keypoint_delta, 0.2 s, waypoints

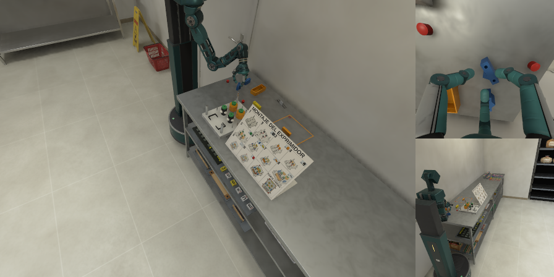R 282 941 1284, 3 100 -2, -18 2 98, 46, tips 0 -31 153, 27 16 153, -27 16 152. Base. Camera 1005, 3 79 61, 100 -3 0

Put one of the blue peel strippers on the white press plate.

R502502503495502499495499508i500500500m499500500 B500500500
